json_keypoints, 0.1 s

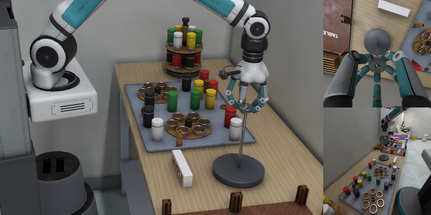R 582 -285 253, 0 -1 -100, 75 66 0, 42, tips 0 -28 146, 27 -9 146, 18 24 146, -17 24 146, -27 -8 146. Base. Camera -131 -1327 873, 34 82 -46, 93 -37 3
{"arm": {"points": [581.3, -284.8, 372.8, 558.6, -306.0, 252.8, 605.0, -264.9, 252.8], "thumb": [0.0, -28.1, 146.4], "index": [27.1, -8.8, 145.8], "middle": [17.5, 23.9, 145.9], "ring": [-16.8, 23.8, 146.4], "little": [-26.6, -8.4, 146.3]}, "base": [0.0, 0.0, 0.000]}

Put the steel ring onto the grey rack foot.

{"arm": {"points": [573.9, -293.0, 364.7, 564.4, -301.7, 243.1, 599.3, -270.9, 247.2], "thumb": [0.0, -16.6, 141.4], "index": [13.6, -5.8, 139.8], "middle": [7.1, 12.3, 139.3], "ring": [-5.8, 11.3, 139.3], "little": [-12.5, -3.8, 140.1]}, "base": [0.1, 0.0, 0.000]}
